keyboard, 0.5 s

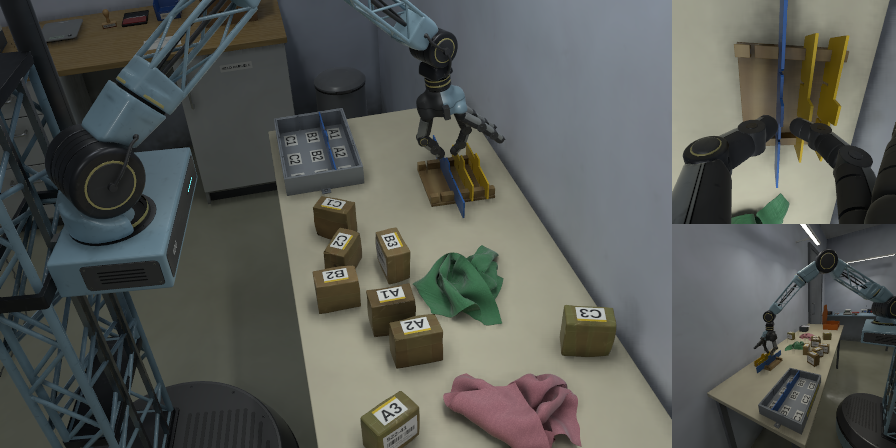R 194 910 1440, 12 99 2, 99 -13 12, 12, tips 0 -19 176, 30 122 159, 0 17 178, -30 125 157. Camera 1019, -5 61 79, 100 9 0

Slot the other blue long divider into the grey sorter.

> d1 f18 x1
